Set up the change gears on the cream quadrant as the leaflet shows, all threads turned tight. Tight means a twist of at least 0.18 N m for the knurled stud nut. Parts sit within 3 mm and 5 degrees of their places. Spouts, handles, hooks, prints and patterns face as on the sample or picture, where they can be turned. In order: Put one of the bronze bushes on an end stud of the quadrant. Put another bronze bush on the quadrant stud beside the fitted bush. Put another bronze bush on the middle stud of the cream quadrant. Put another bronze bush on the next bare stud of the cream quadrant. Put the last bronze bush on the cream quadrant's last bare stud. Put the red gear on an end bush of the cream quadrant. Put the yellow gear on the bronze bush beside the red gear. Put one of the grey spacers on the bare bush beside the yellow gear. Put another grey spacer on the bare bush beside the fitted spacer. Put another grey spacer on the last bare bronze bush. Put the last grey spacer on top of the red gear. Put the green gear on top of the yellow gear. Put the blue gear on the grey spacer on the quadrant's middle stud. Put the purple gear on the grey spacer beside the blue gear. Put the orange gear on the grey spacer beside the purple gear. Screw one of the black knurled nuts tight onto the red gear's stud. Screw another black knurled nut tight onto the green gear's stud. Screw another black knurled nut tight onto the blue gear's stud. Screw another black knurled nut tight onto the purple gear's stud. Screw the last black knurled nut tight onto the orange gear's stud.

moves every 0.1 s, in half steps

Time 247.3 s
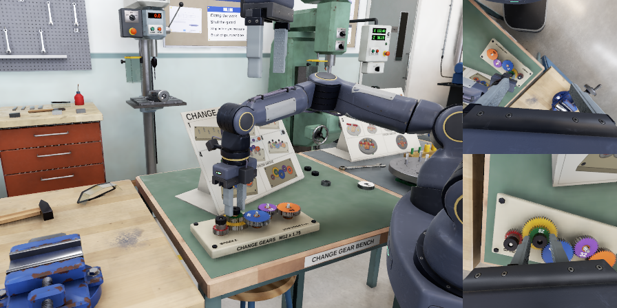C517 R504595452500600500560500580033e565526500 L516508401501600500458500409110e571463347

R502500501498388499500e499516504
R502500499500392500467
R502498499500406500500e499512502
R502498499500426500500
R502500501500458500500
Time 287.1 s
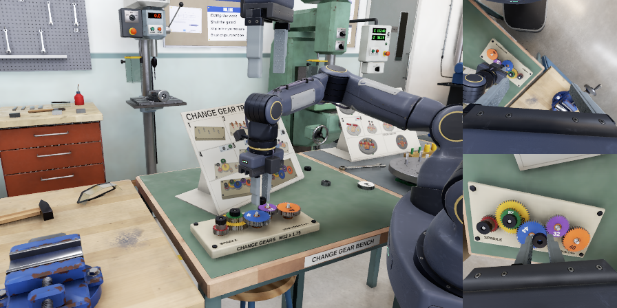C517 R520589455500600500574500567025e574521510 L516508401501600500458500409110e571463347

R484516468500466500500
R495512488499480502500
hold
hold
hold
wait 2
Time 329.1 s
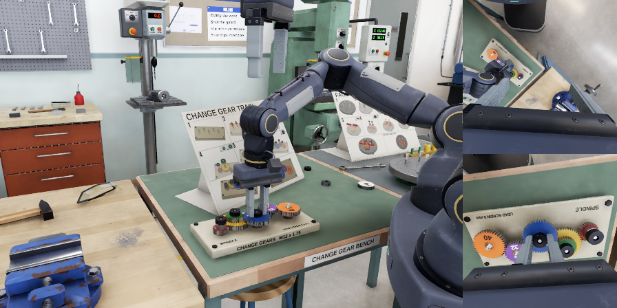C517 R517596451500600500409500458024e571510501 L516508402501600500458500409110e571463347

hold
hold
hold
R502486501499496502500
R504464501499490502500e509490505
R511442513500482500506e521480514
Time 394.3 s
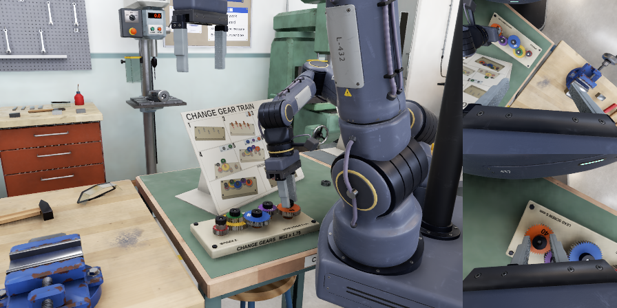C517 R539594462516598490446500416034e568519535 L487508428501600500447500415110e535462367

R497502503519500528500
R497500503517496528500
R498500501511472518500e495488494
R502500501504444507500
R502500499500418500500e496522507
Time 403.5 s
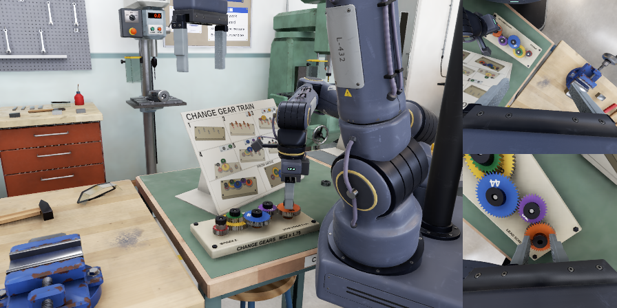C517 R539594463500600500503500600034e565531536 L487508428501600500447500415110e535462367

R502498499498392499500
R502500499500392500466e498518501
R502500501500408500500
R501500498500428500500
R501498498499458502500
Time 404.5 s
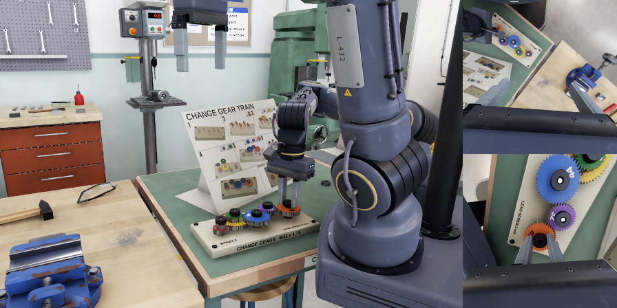C517 R539595463500600500422500563025e565534536 L487508428501600500447500415110e535462367

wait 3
R502500501
hold
hold
R501500502500526500500e502504501
R501500502500556500500
R501500502500584500500e504494501
R501500502500602500500e504492501
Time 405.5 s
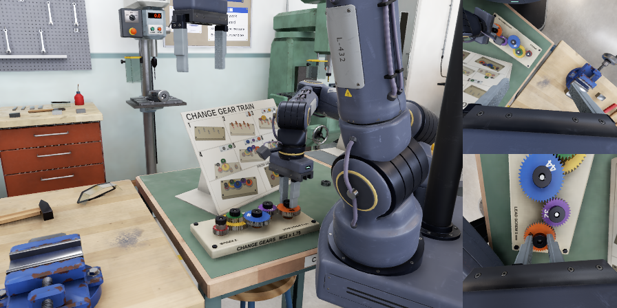C517 R539595463500600500448500585024e565534537 L487508428501600500447500415110e535462367

R502500501502610501500e500490500
R502500501502610501500
R502500501502612501500e502484501
R502500501502608501500e500490500
R502500501502610501500
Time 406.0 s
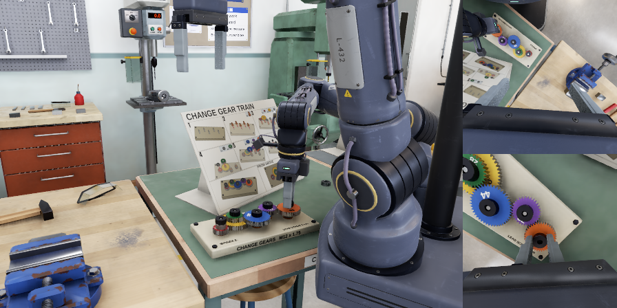C517 R539595463500600500543500590024e565530536 L487508428501600500447500415110e535462367

R502500501502610501500e501484498
R502500501502610501500
R502500501502612501500e501486498
R502500501500610500500
R502500501500612500500e502484499
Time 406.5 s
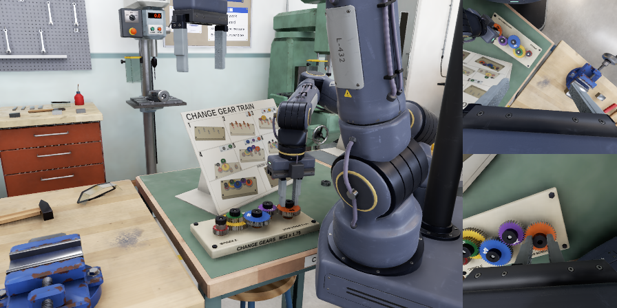C517 R539595463500600500599500513024e566526536 L487508428501600500447500415110e535463367

R502500501502610499500
R502500501501610498500e501482496
R502500501500612500500e502484494
R501500502500612500500e503488497
R501500502500610500500
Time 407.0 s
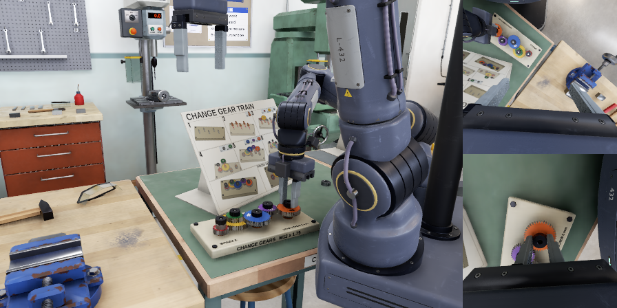C517 R539595463500600500565500424024e566521535 L487508428501600500447500415110e535462367

R501500502502612501500e501484496
R501500502502608501500
R501500502502610501500e502478494
R501500502502610501500
R501500502502610501500e502480494
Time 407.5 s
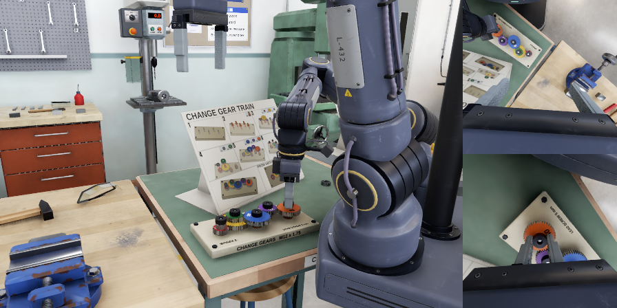C517 R539595463500600500471499404024e567516533 L487508428501600500447500415110e535462367

R501500502502610501500
R501500502501612498500e502480492
R501500502501612498500
R501500502502608501510e501478490
R501500502502590501506
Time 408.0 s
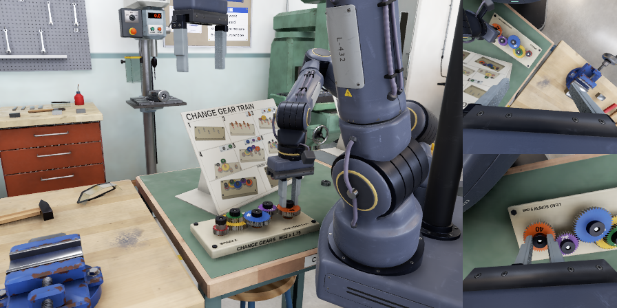C517 R539595463500600499404500472024e568510531 L487508428501600500447500415110e535462367

R501500502502572501509
R502500501502540501500
R502498499500510500500
R502498499500476500500e498512506
R500498500500446500500
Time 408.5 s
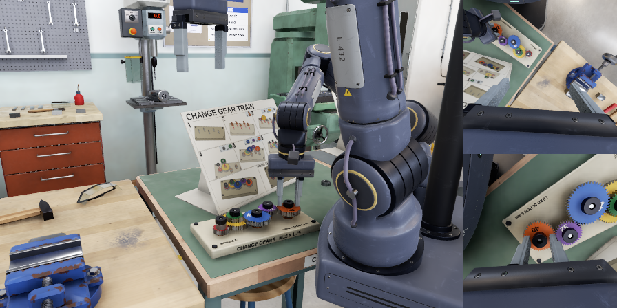C517 R539595463500600500400500498033e568508530 L487508428501600500447500415110e535462367

R502500499500418500500e497522510
R502500499500400500500
R502500499500390500500e495528509
R500498500500388500500
R502498501500390500500e498524508
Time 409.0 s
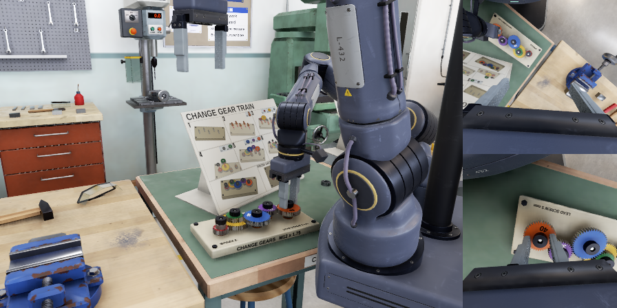C517 R539595463500600500437500422033e567513532 L487508428501600500447500415110e535462367

R502500499500390500500e497526510
R502500499500392500500
R500500500500390500500e496524505
R502498499500390500500
R502498499500390500500e496524505
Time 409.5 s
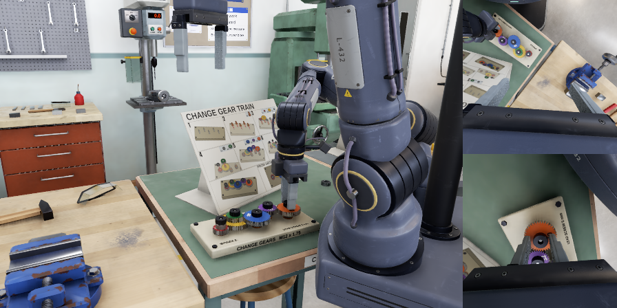C517 R538595463500600500521500402033e567519534 L487508428501600500447500415110e535463367

R502498499500390500500
R502500499500390500500e496524505
R500500500500388500500
R502500501500388500500e499520504
R502500501500388500500
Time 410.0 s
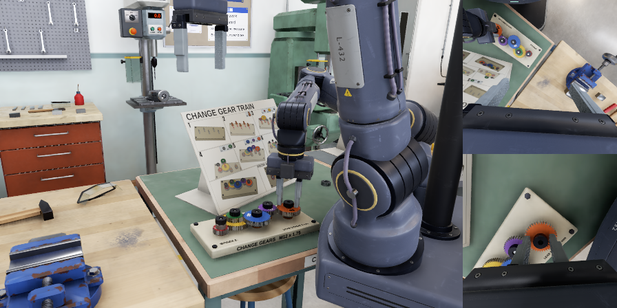C517 R539595463500600500597500475033e566524535 L487508428501600500447500415110e535462367

R502498499500390500500e497522503
R501498498500392500500
R502500499500392500500e499516504
R502500501500390500500
R502498499500392500500e499518504
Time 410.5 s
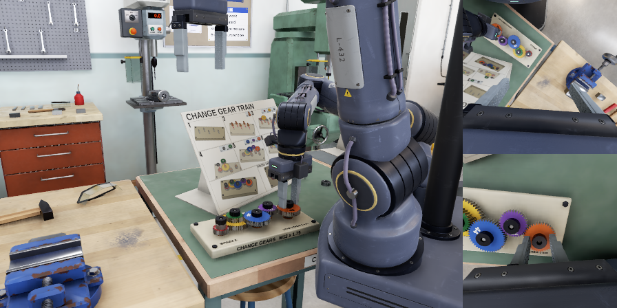C517 R539595463500600500574500567033e565528536 L487508428501600500447500415110e535463367

R501498498500390500500
R501500498498390499500e499516502
R502500501500390500500e501518504
R502500499500390500500
R502498499500392500500e499512502
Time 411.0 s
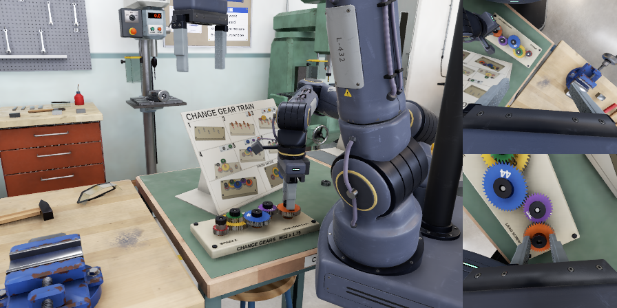C517 R539595463500600500484500599033e565533536 L487508428501600500447500415110e535462367

R502498501500392500467
R502500501498408499500e501516502
R501500498498430499500
R501500498500460500500
hold
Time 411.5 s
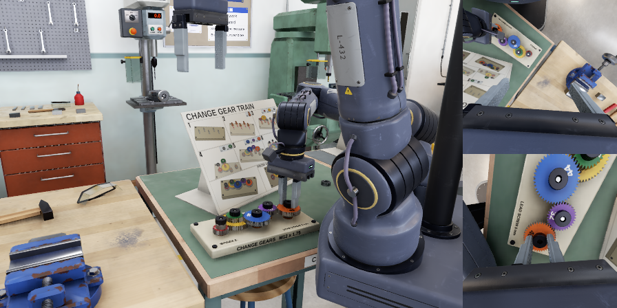C517 R539595463500600500423500564025e565535537 L487508428501600500447500415110e535462367

hold
R502500501499500502500
hold
hold
R502500501502526501500e498502499
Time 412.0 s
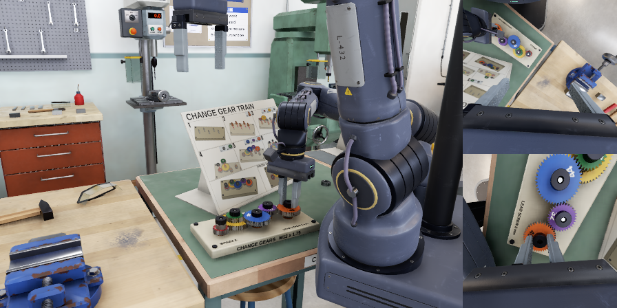C517 R539595463500600499422500563025e565535537 L487508428501600500447500415110e535462367

R500500500502556501500
R500500500500582500500e501492498
R500500500500600500500
R500500500502608501500e500490500
R500500500502612501500
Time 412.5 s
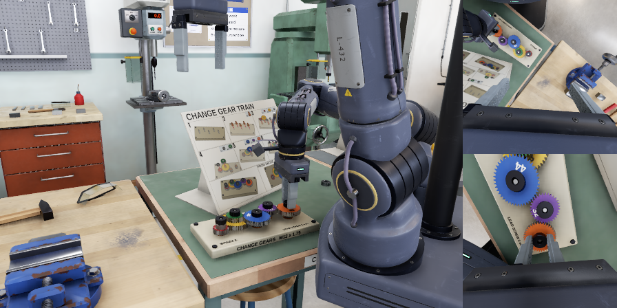C517 R539595463500600500484500599024e565533536 L487508428501600500447500415110e535462367

R499500502502612501500e502488501
R501500502502612501500
R501500502502610501500e501490498
R501500502502610501500
R501500502502612501500e501488498
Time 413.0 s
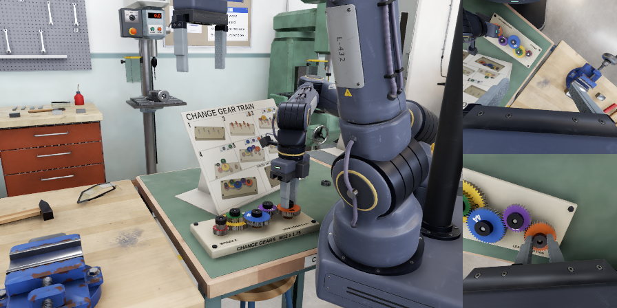C517 R539595463500600500567500574024e565529536 L487508428501600500447500415110e535462367

R501500502502612501500
R501500502502610501500e501482496
R501500502502612501500e501482496
R501500502502610501500
R501500502502610501500e501482496
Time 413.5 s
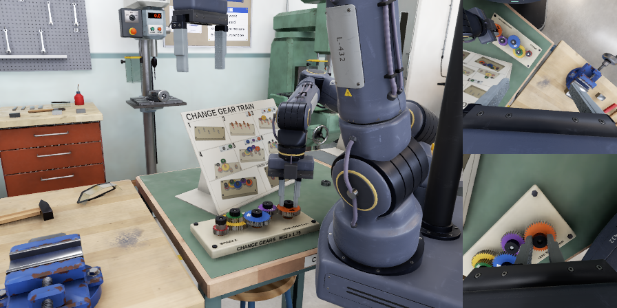C517 R539595463500600499596500474024e566525535 L487508428501600500447500415110e535462367

R501500502502610501500
R501500502502612499500e501484498
R501500502502612499500
R501500502502610501500e501482496
R501500502502610501500
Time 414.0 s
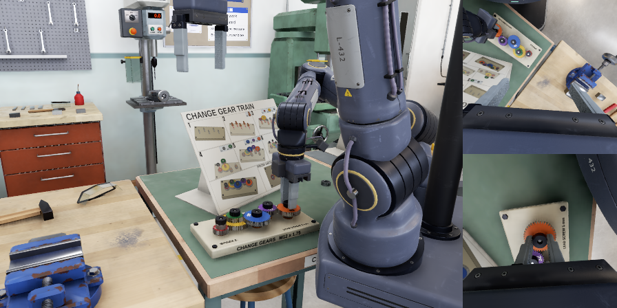C517 R539595463500600500531500405024e566520534 L487508428501600500447500415110e535462367

R501500502500612500500e504482495
R501500502502610501500
R501500502502610501500e504478495
R501500502502610501500e504482495
R501500502502610501500
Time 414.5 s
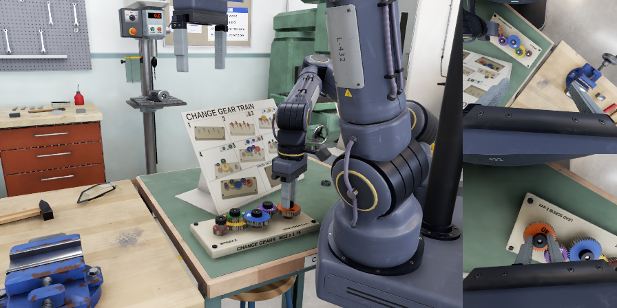C517 R539595463500600499437500422024e567515533 L487508428501600500447500415110e535463367

R501500502502612501500e502476492
R501498502502608501510
R501498502502594501506e501480490
R501498502502570501509
R501498502502542501500
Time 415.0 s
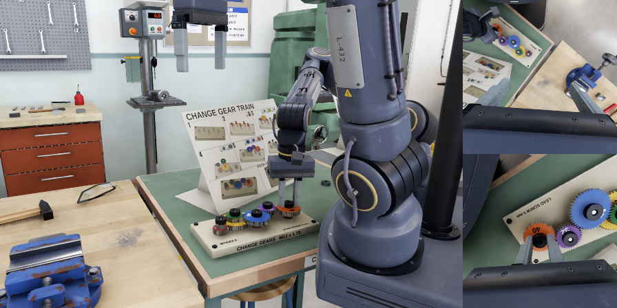C517 R539595463500600500400500498028e568509531 L487508428501600500447500415110e535462367

hold
R502500499
R502500499500496500500
R502500499500474500500e498512506
R502500499500446500500
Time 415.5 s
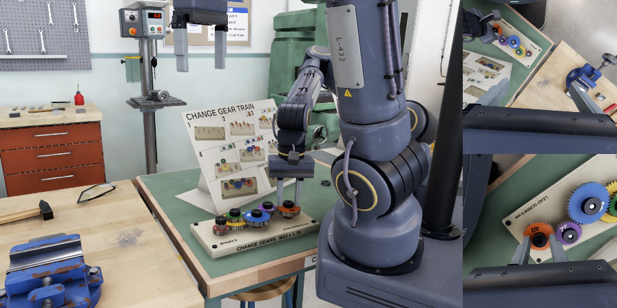C517 R539595463500600500400500497033e568509530 L487508428501600500447500415110e535462367

R502500499500420500500e498520508
R501498498500400500500
R501498498500390500500e497526512
R502498501500390500500
R502500501500390500500e497526510
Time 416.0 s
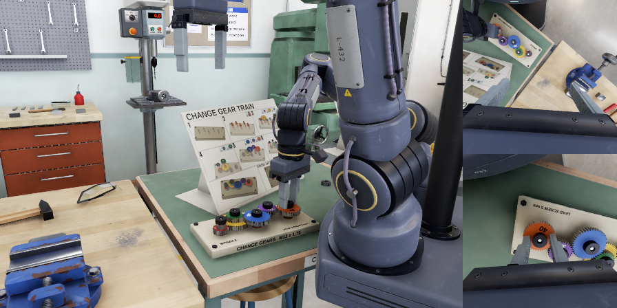C517 R539595463500600500437500423033e567514533 L487508428501600500447500415110e535462367

R502500501500388500500
R501500498500388500500e496526507
R502498499500392500500
R502500499500390500500e496524505
R502498501500392500500
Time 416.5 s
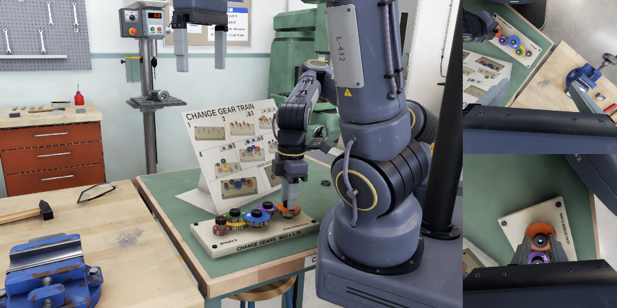C517 R539595463500600500531500405033e566520534 L487508428501600500447500415110e535462367

R502500499500390500500e497522503
R501500498500390500500
R502500499500390500500e497522503
R502498501500390500500
R502498501500392500500e499520504
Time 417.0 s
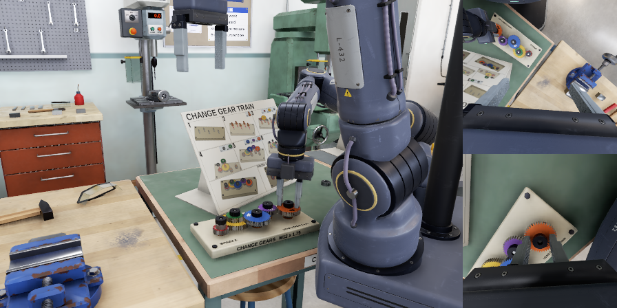C517 R539595463500600500597500475033e566525535 L487508428501600500447500415110e535462367

R501498498500392500500
R502500499500392500500e497520503
R502500499500392500500
R502500501500390500500e499518504
R502498501500388500500
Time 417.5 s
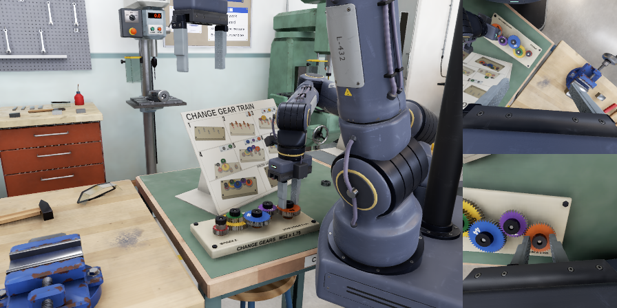C517 R539595463500600500574500567033e565529536 L487508428501600500447500415110e535462367

R502498499500390500500e501514504
R501498498500390500500
R501500498498392499500e499516502
R502500499498392499500e501518504
R502500499500388500500e499520504
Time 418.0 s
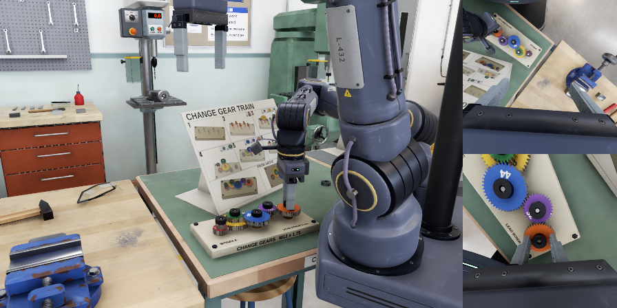C517 R539595463501600500484500599033e565533536 L487508428501600500447500415110e535462367

R502498501499392502467
R502498501500408500500e501508502
R502500501500428500500
R501500498500460500500
hold
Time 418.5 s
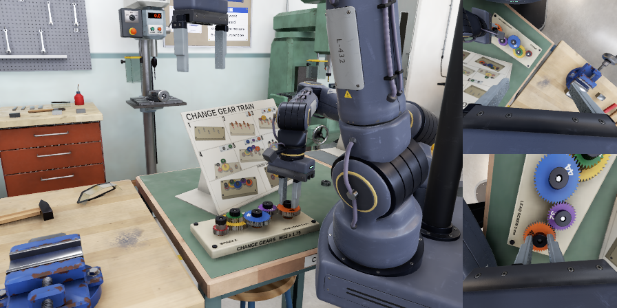C517 R539595463500600500423500563025e565535537 L487508428501600500447500415110e535463367

hold
hold
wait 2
R500500500500528500500e501502502
R500500500500556500500
R500500500500584500500e502494501
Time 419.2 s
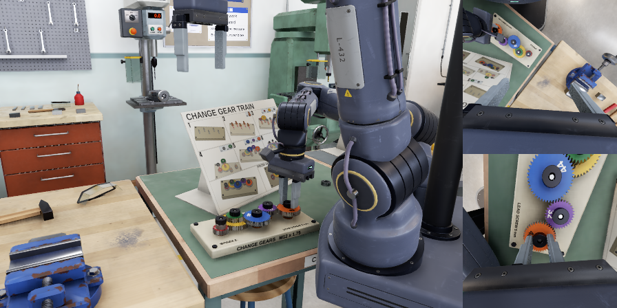C517 R539595463500600500435500576025e565534537 L487508428501600500447500415110e535462367

R500500500502602501500e500492500
R500500500502610501500
R500500500501612502500e502488501
R499500502501612502500
R499500502502612501500e499492498
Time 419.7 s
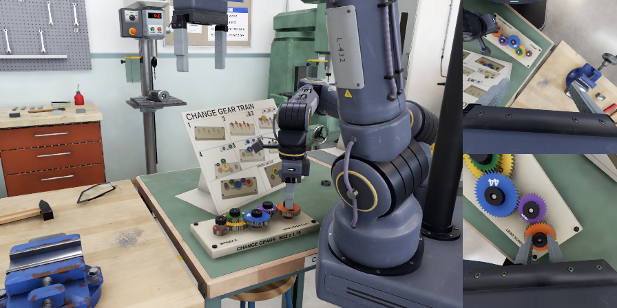C517 R539595463500600499524501597025e565531536 L487508428501600500447500415110e535463367

R499500502502612501500
R499500502502612501500e501486498
R499500502502614501500
R499500504502612501500e501482496
R501500504502612501500e501484496
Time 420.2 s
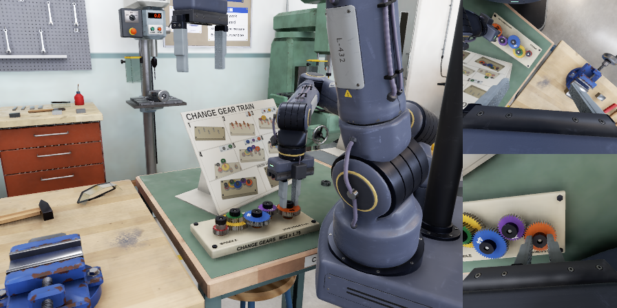C517 R539595463500600499594500534025e566528536 L487508428501600500447500415110e535463367

R501500504502614501500e501484496
R501500504502612499500e499486496
R501500504502614499500
R501500502502612501500e501482496
R501500502502612501500
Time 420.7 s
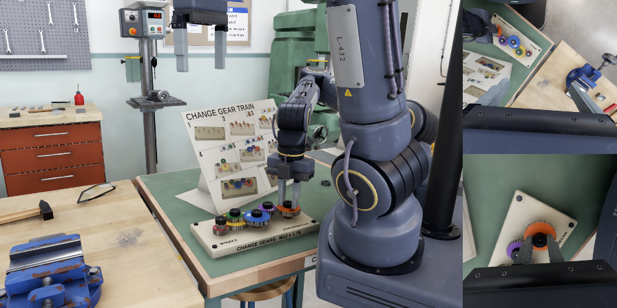C517 R539595463500600499580500439025e566523535 L487508428501600500447500415110e535462367

R503500503502614501500e501484496
R503500503502612499500
R503500503502612499500e500482494
R503500503502612501500
R503500503502612501500e504480495
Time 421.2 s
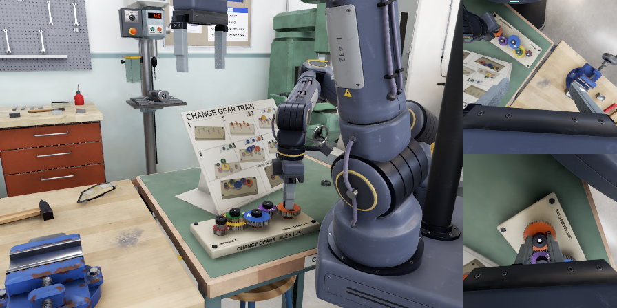C517 R538595463500600500493500400025e566518534 L487508428501600500447500415110e535462367

R504500501502614501500
R504500501500614500500e504480495
R504500501500614500500
R502500501500610500500e501480490
R502500501500606500510
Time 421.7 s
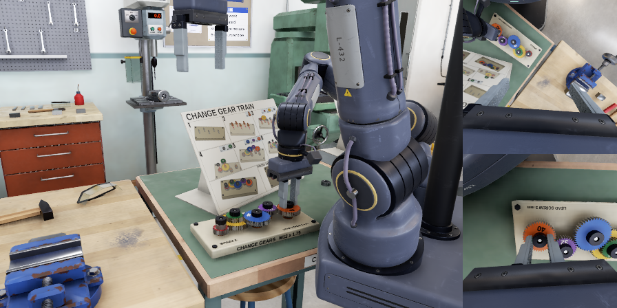C517 R539595463500600500411500454025e567512532 L487508428501600500447500415110e535462367

R502500501500590500506e502486494
R502500501502570499509
R502500501500540500500
R501498498500510500500
R502498499500476500500
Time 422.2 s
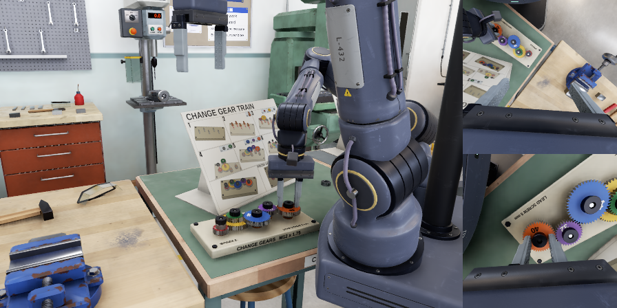C517 R539595463500600500400500504031e567509531 L487508428501600500447500415110e535462367

R502498499500446500500e498514506
R502500499500418500500
R502500501500400500500e497526510
R500500500500394500500
R502500499500390500500e497530512
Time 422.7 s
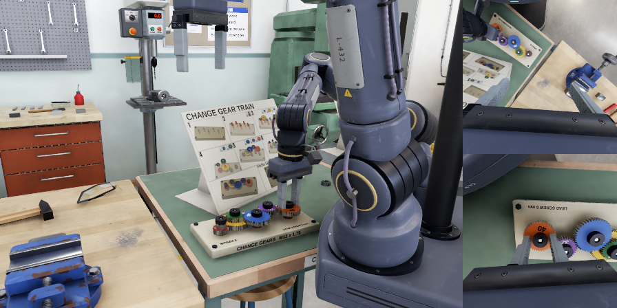C517 R539596463500600500423500436034e567514532 L487508428501600500447500415110e535462367

R502498499500390500500
R502498499500390500500e498524508
R500498500500388500500
R502500499500388500500e496524505
R502500501500388500500
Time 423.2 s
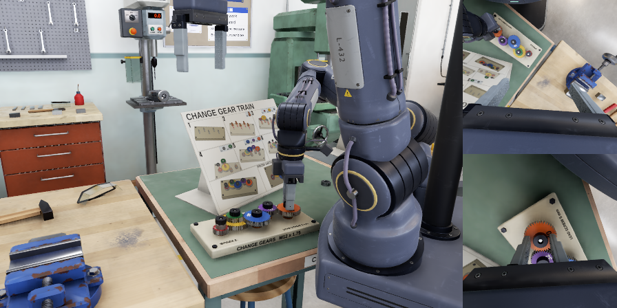C517 R539595463500600500502500400034e566520534 L487508428501600500447500415110e535462367

R502500501500390500500e498520506
R500500500500390500500
R502498499500390500500e497522503
R502498499500388500500
R502500499500390500500e499518504
